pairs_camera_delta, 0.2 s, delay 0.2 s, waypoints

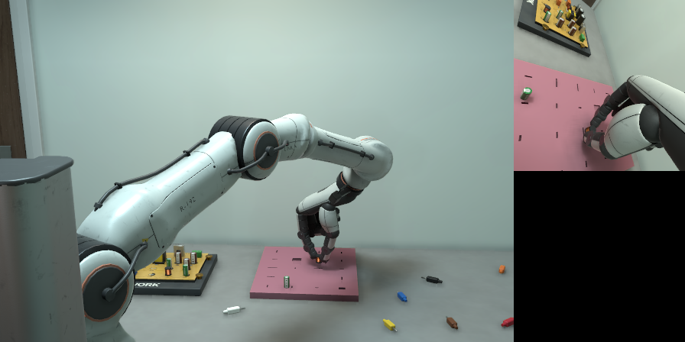R 157 197 1503, 10 93 34, -74 -16 65, 0, tips 31 52 177, 30 84 178, 8 57 91, -14 53 84, -30 54 77. Base. Camera 593, -3 -97 -23

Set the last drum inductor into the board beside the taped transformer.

position x=-2 y=-3 z=+0 rotation rx=-0.1 ry=+0.1 rz=-0.1 grip=+1 thumb thumb_x=+1 thumb_y=+4 thumb_z=-1 index index_x=+0 index_y=-3 index_z=-1 middle middle_x=+0 middle_y=+0 middle_z=+0 ring ring_x=+0 ring_y=+0 ring_z=+0 little little_x=+1 little_y=+0 little_z=+0 | base forward=+0 left=+0 turn_left=+0.0
